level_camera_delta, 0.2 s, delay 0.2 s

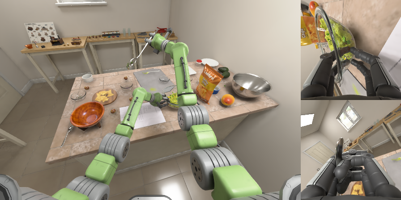R -18 213 729, -61 0 79, 59 67 45, 0, tips 20 26 116, 18 -12 78, -18 -15 81, -18 19 115. L 112 593 571, 69 63 35, -56 78 -28, 0, tips 19 4 145, 18 -11 147, -18 -11 146, -18 7 146. Base. Head 0 45. Camera 647, 0 71 71, 100 0 0

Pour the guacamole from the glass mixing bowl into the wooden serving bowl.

R499500500500500500500t499506490i500495501m500497505r500507487 L500498500501500498500t500472481i500544467m500542469r500459468 B500500500
